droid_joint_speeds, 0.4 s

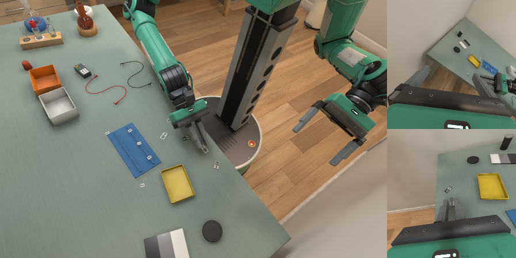R joints 34 11 -76 92 -132 37 -17, 434 217 39, 10 82 -57, 99 -12 0, 15. L joints -38 -3 53 144 -120 67 -13, 286 448 181, 81 0 -58, 20 -94 28, 110. Torso joints 735. Camera 731 430 631, -43 -37 -82, -75 66 9

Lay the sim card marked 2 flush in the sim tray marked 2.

[0.32, 0.19, 0.04, -0.26, 1.69, 0.51, -1.79, 0.91, 0.00, 0.00, 0.01, 0.00, 0.01, 0.00, 0.00, 0.00, -0.002]
